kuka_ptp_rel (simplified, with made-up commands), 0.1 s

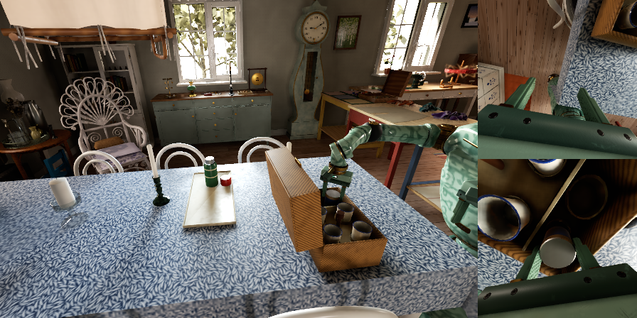R joints 111 17 -94 60 130 -109 28, 657 -132 116, 0 -1 -100, 77 -64 0, 56. L joints 133 51 -95 113 153 -121 105, 472 223 241, 1 -1 -100, 1 -100 1, 78. Torso joints 183. Base. Camera 1103 605 683, -7 -89 -44, -99 10 -3

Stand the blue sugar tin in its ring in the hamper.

R: PTP_REL {A1 -0.20, A2 -0.04, A3 0.00, A4 0.03, A5 -0.25, A6 0.22, A7 -0.03}
R: GRIP(48.5)
